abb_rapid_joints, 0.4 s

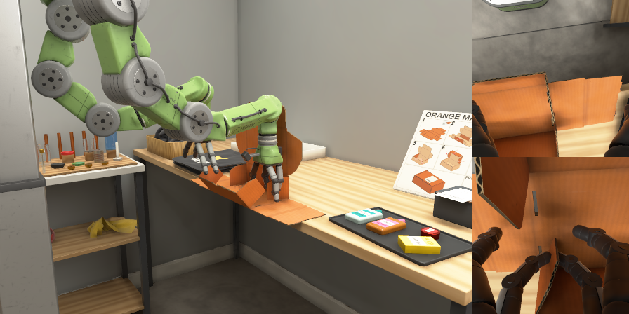R joints -13 14 30 54 140 119 64, 563 -88 857, 2 0 -100, 2 100 0, 85, tips 18 -66 147, 18 35 147, -18 7 146, -18 -5 146. L joints -14 -20 54 77 53 -144 -29, 440 125 912, 2 7 -100, 14 99 7, 126, tips 19 101 127, 18 -102 129, -18 -99 132, -18 100 130. Torso joints 778. Base. Camera -162 -1004 1211, 54 82 -21, 83 -55 -1
T_ROB_R: MoveAbsJ [-13.0,13.5,30.4,53.7,139.6,118.8,63.6], vmax, fine, tool0;
T_ROB_R: g_MoveTo 84.9;
T_ROB_R: Set_thumb [18.5,-66.2,147.1];
T_ROB_R: Set_index [18.4,34.7,146.8];
T_ROB_R: Set_middle [-18.4,7.5,145.9];
T_ROB_R: Set_ring [-18.4,-5.4,146.2];
T_ROB_L: MoveAbsJ [-14.0,-19.8,54.0,76.9,52.9,-144.1,-28.6], vmax, fine, tool0;
T_ROB_L: g_MoveTo 126.1;
T_ROB_L: Set_thumb [18.8,101.1,127.3];
T_ROB_L: Set_index [18.4,-102.2,128.8];
T_ROB_L: Set_middle [-18.4,-99.2,132.2];
T_ROB_L: Set_ring [-18.4,100.0,130.1];
Set_torso [777.5];
Set_base [0.0,0.0,0.0];

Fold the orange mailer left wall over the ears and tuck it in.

T_ROB_R: MoveAbsJ [-12.9,14.6,29.3,52.3,140.2,118.4,63.4], vmax, fine, tool0;
T_ROB_R: g_MoveTo 85.1;
T_ROB_R: Set_thumb [18.5,-66.5,147.0];
T_ROB_R: Set_index [18.4,34.7,146.1];
T_ROB_R: Set_middle [-18.4,-28.3,121.4];
T_ROB_R: Set_ring [-18.4,30.9,120.7];
T_ROB_L: MoveAbsJ [-15.0,-23.4,47.1,81.8,46.4,-134.9,-33.9], vmax, fine, tool0;
T_ROB_L: Set_thumb [18.3,100.6,127.5];
T_ROB_L: Set_index [18.4,-102.1,128.9];
T_ROB_L: Set_middle [-18.4,-102.7,128.8];
T_ROB_L: Set_ring [-18.4,102.8,127.5];
Set_base [0.0,-0.1,0.0];
